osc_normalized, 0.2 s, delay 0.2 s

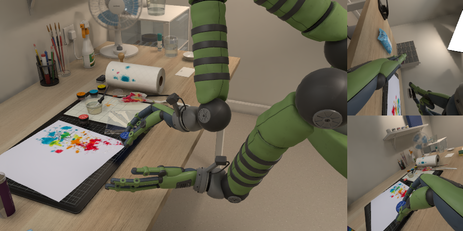R 600 -409 146, 77 -26 -58, -27 -96 7, 22, tips 15 13 147, 15 63 144, 6 37 68. L 574 -364 124, 36 -87 34, -93 -32 18, 31, tips 63 -122 85, 27 -162 112, 4 -173 119. Camera 821 330 646, -37 -78 -50, -90 43 1

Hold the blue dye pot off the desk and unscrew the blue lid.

[0.000, 0.000, 0.000, 0.000, 0.000, 0.000, 0.88, 0.000, 0.000, 0.000, 0.000, 0.000, 0.000, 0.000, 0.000, 0.000, 0.002, -0.001, -0.009, 0.024, -0.025, 0.025, 0.48, 0.000, 0.000, 0.000, 0.000, 0.000, 0.000, 0.000, 0.000, 0.000]
